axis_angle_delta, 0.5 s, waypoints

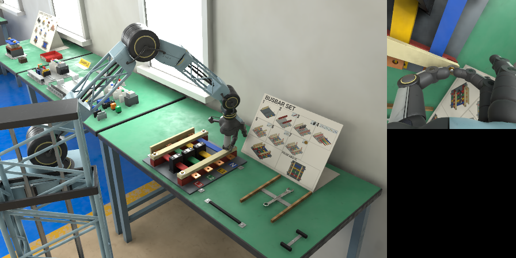R 235 -765 71, 16 -12 -98, 77 -61 20, 6, tips 0 -16 158, 30 94 176, 0 14 162, -30 94 176. Base. Camera -1273 -256 1066, 85 -18 -49, -23 -97 -4

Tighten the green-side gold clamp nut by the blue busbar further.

position: 0.0 0.0 -0.1; rotation: 0.01 0.00 1.00 1.5; gripper: 1.2; thumb: 0.0 -0.3 0.0; index: 0.0 0.1 -0.1; middle: 0.0 0.4 0.0; ring: 0.0 0.0 0.0
